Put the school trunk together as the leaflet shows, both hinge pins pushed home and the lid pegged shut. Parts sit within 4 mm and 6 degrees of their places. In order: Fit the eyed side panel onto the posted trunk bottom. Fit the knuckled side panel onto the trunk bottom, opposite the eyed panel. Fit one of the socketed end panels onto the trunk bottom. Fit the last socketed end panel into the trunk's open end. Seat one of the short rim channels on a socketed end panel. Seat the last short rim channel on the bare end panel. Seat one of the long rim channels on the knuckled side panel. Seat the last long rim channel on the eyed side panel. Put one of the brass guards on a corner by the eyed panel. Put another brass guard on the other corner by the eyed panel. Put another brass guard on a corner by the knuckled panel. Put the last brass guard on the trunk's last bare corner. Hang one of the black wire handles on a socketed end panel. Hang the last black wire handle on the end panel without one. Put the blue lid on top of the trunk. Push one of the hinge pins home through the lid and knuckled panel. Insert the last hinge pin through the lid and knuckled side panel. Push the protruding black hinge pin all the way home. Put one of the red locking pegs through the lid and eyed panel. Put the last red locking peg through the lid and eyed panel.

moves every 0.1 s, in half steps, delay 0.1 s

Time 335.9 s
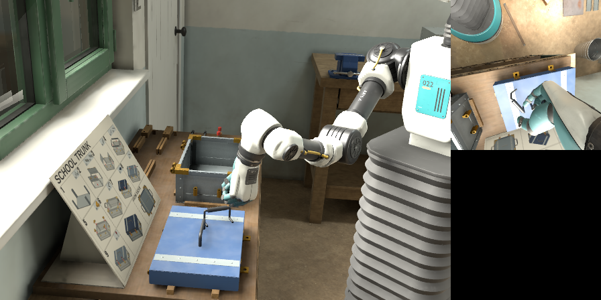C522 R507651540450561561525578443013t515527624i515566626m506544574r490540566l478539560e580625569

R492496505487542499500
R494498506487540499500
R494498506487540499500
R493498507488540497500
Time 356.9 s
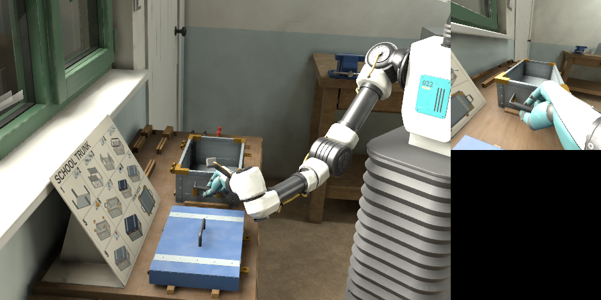C522 R493671579445578530512472595000t515541623i517551624m506544565r491538559l479537555e581643587

hold
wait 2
R502496501
R503496502
hold
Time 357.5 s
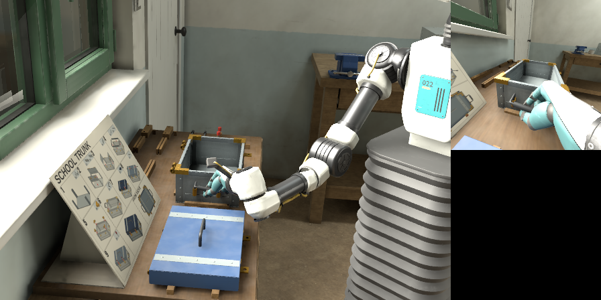C522 R493671579445578530512472595000t515541623i517551624m506544565r491537558l479537555e581643587

R503496502
hold
hold
hold
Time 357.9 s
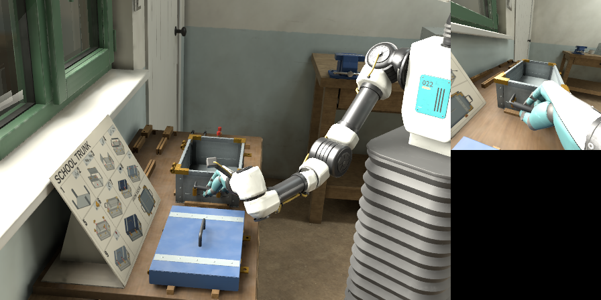C522 R494671579445578530512472595000t515541623i517551624m506544565r491537558l479537555e581643588

hold
Rt501504499i502493497m500500503r500501502l500501501
Rt499485501i498518502m500499509r500502506l500501505
Rt499484501l500501504
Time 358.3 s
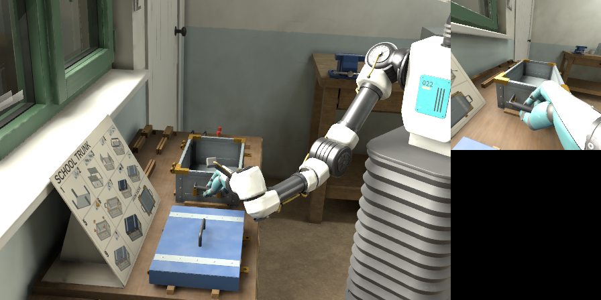C522 R494671579445578530512472595000t516540623i518550623m506544567r491538559l479538555e581643588

Rm500500506
Rl500501501
Rt500499500r500501501
hold
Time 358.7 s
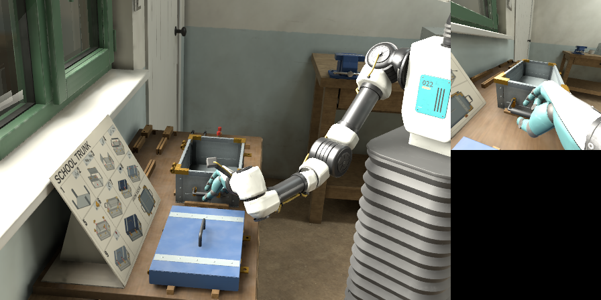C522 R494671579445578530512472595016t514525624i515568625m506544575r491539564l478539559e581643588

R503496499r500501501
hold
Rr499500501
R502496497
R502492497499500497500t501501500
R503488499499500494500
R504484500500500493500
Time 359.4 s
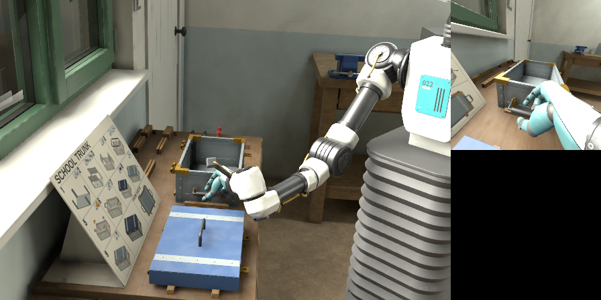C522 R494671579446578530511472595016t515525624i515568625m506544575r490540566l478539559e581643587

R503484499499500490500
R502484497499500490500
R502484497499500490500
R504486498500500493500
